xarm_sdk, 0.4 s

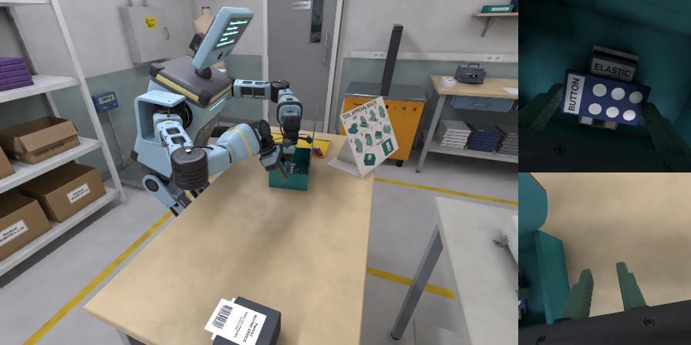R 498 -224 114, 47 1 -88, 1 -100 -1, 30. L 494 -1 40, -1 -2 -100, 1 -100 2, 99. Base. Camera 609 -1079 650, -20 84 -51, 97 22 -2
right.set_servo_cartesian([498.3, -223.6, 113.7, -179.2, -27.7, 0.0])
right.set_gripper_position(235)
left.set_servo_cartesian([493.9, -1.4, 39.7, 179.0, 0.3, 0.3])
left.set_gripper_position(764)
base.move(0.0, 0.0, 0.0)

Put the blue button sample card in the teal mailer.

right.set_servo_cartesian([498.1, -224.1, 113.6, -179.2, -27.8, 0.0])
left.set_servo_cartesian([493.8, -1.5, 30.9, 179.1, 0.4, 0.3])
left.set_gripper_position(849)
base.move(0.1, 0.0, 0.0)
